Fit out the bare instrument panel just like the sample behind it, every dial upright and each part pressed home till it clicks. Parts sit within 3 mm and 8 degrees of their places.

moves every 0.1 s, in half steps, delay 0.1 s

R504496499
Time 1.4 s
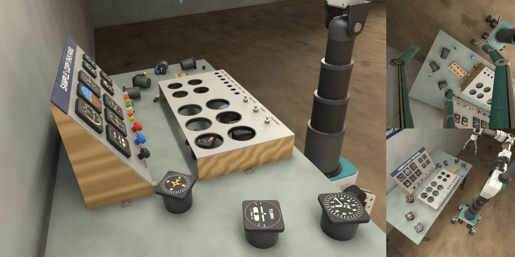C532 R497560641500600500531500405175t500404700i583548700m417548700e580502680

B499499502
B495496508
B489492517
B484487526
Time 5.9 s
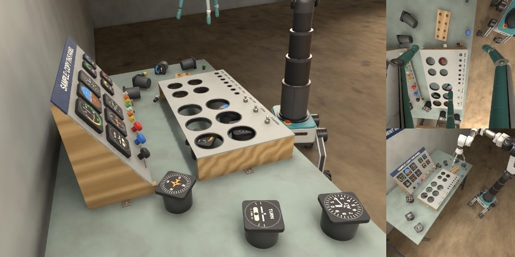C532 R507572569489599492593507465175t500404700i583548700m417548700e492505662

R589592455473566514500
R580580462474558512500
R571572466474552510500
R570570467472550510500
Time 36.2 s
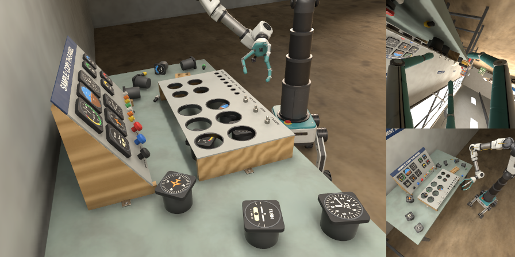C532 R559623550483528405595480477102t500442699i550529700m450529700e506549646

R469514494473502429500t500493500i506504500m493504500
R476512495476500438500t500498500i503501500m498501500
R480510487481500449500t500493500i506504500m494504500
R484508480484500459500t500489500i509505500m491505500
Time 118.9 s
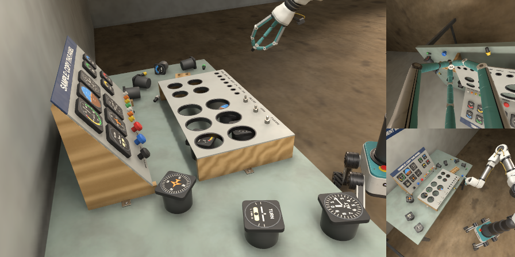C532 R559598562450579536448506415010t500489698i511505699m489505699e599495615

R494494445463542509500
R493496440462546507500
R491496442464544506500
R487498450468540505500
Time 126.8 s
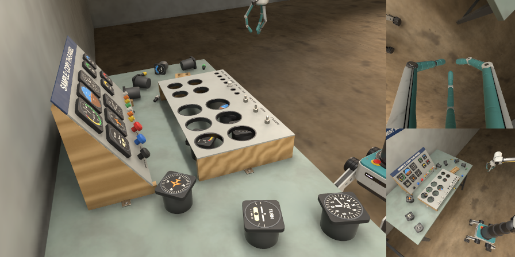C532 R575612668491598515454483587032t500478700i520511699m480511699e667506674

hold
R500502473499482504500
R495508447498464509500
R492514417497444511500
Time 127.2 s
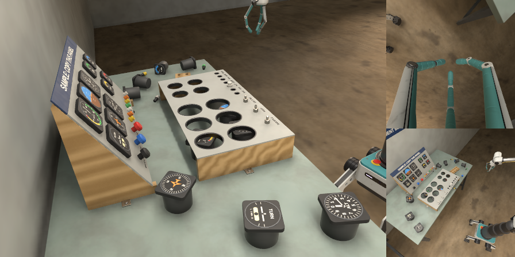C532 R574612665489598514448482583032t500478700i520511699m480511699e667506674

R489516399496432516500
R488518389497424518500
R487520385497422520500
R488522383500420521500
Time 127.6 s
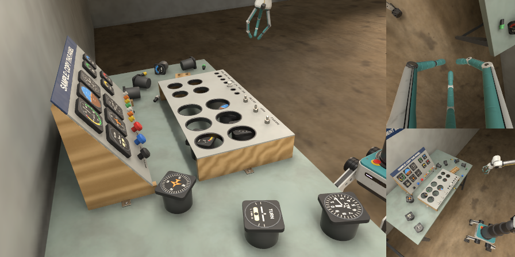C532 R571616648476597506421477557032t500478700i520511699m480511699e668506674

R486522383500422521500
R489520391502426522500
R489518399502434522500
R491516413504442520500
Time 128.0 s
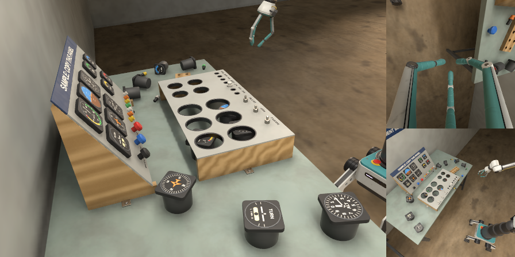C532 R568619630465593494408466520032t500478700i520511699m480511699e665506673

R491514421504448520500
R490516417507446523500
R489518405508440529500
R487520393512434532500
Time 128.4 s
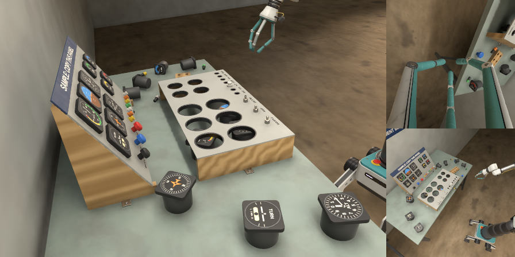C532 R565622615456589485411455491032t500478700i520511699m480511699e660508671

R488522389515434535500
R490522397514438533500
R493520406513444531500
R494518416513450530500
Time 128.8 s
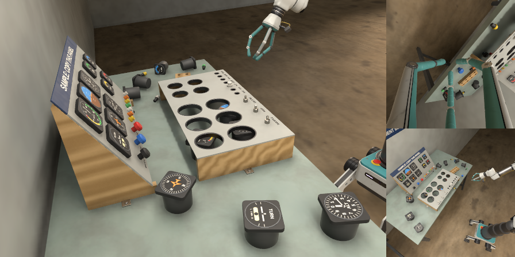C532 R562625598447581475430442458032t500478700i520511699m480511699e653511667

R493516419515454529500
R489518412518452534500e449528463
R488520401520448540500e445536456
R486522389524442545500e441540449
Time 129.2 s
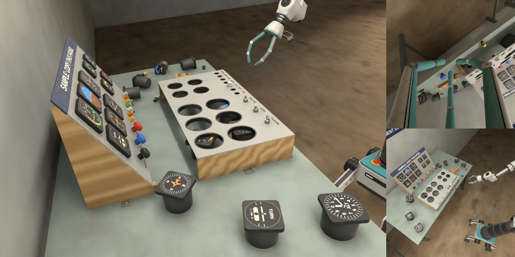C532 R559628584441574468456437436032t500478700i520511699m480511699e645516661

R487524385527442548500
R486524383528444552500
R485522384528446554500
R487520391527450550500
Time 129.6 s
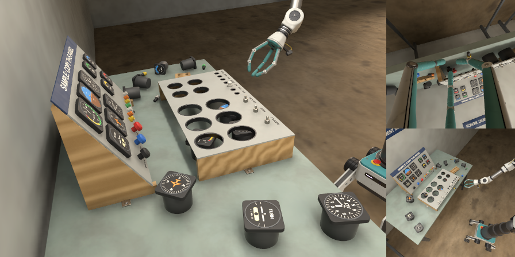C532 R556632565433562458497441419032t500478700i520511699m480511699e636524651

R486518404524458545500e456548436
R482518418518466534500
R478518433514476525500
R480514454509484516500
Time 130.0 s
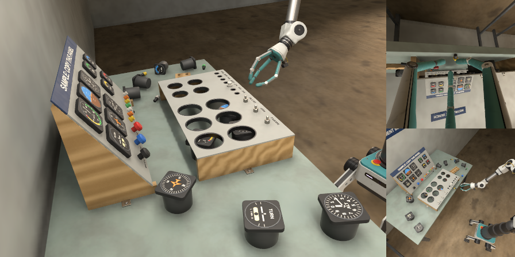C532 R553635550431552450526454415032t500478700i520511699m480511699e629531641

R490508472
R496502487502496506500
hold
R501498496
